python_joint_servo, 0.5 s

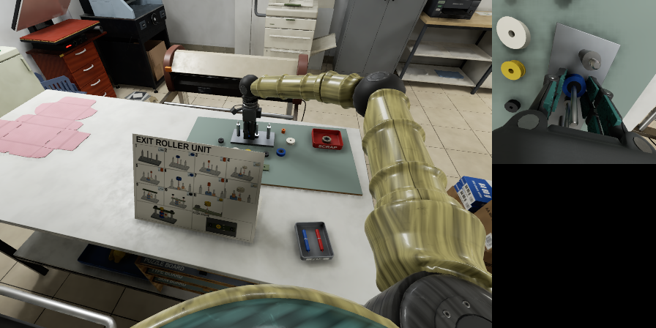R joints 92 43 68 68 99 72 -34, 907 -404 45, 0 0 -100, 85 -53 0, 36. Torso joints 816. Base. Head -24 46. Camera 124 -34 726, 64 -29 -72, -41 -91 0
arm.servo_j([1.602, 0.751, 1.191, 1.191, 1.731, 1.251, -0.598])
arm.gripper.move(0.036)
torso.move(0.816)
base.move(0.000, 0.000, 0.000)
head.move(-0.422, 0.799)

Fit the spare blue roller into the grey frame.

arm.servo_j([1.601, 0.751, 1.191, 1.189, 1.732, 1.250, -0.600])
arm.gripper.move(0.051)
head.move(-0.420, 0.798)
